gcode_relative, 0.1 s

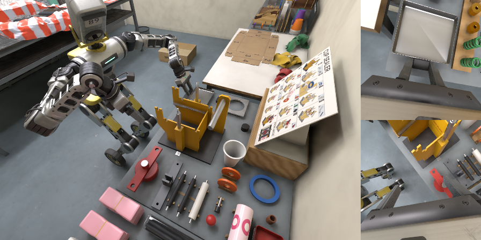R 466 -243 282, 14 34 -93, 92 -40 0, 110. L 470 239 28, 47 1 -88, 3 -100 0, 39. Base. Camera 877 -560 749, -35 57 -74, 87 48 -5

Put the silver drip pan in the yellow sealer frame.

T2 G91 G1 X-7.9 Y-11.0 Z11.6 A-0.2 B0.1 C0.0 S29.1
